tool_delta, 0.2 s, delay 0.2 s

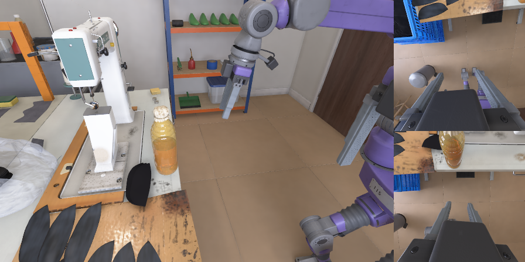R 81 285 518, -22 98 1, -6 -3 100, 40. L 228 202 180, 0 100 0, -17 0 99, 80. Camera 1237, 0 57 82, 100 -1 0

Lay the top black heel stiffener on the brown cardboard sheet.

R557428546498521510500 L500490500
